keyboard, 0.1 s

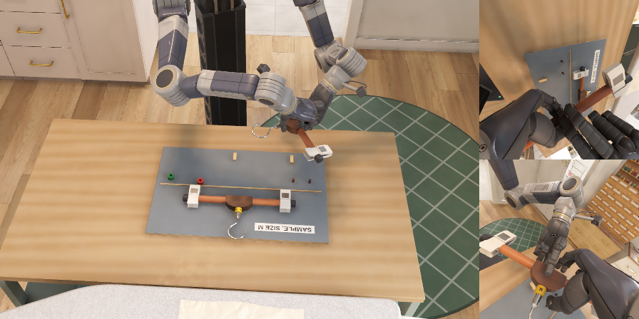R 160 1066 1040, -8 99 11, 93 3 37, 54, tips 15 12 124, 24 81 125, 7 81 125, -10 40 66, -21 39 60. L 158 1078 1068, -88 4 -47, -9 -99 9, 16, tips 16 -31 124, 23 -62 125, 6 -61 125, -10 -43 55, -22 -42 50. Base. Camera 1266, 0 76 65, 100 0 0

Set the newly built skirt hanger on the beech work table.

R> x8 thumb 0 1 0 index 0 -2 0 middle 0 -2 0 L> x15
